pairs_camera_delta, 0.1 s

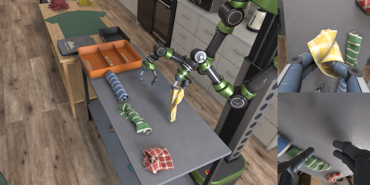R 66 -71 1541, 1 92 38, 100 1 -4, 39, tips 0 -29 145, 12 27 147, -12 27 147. L 228 -12 1325, -14 78 61, -87 19 -45, 0, tips 0 4 141, 12 -4 144, -12 -7 144. Base. Camera 1083, 5 -75 -65

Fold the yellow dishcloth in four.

R: position x=+0 y=+0 z=+0 rotation rx=-0.1 ry=-0.1 rz=+0.1 grip=+1 thumb thumb_x=+0 thumb_y=+0 thumb_z=+0 index index_x=+0 index_y=+0 index_z=+0 middle middle_x=+0 middle_y=+0 middle_z=+0 | L: position x=-8 y=-13 z=+17 rotation rx=+0.0 ry=+0.7 rz=+0.5 thumb thumb_x=+0 thumb_y=-19 thumb_z=-12 index index_x=+0 index_y=+16 index_z=-9 middle middle_x=+0 middle_y=+18 middle_z=-9 | base forward=+0 left=+0 turn_left=+0.0
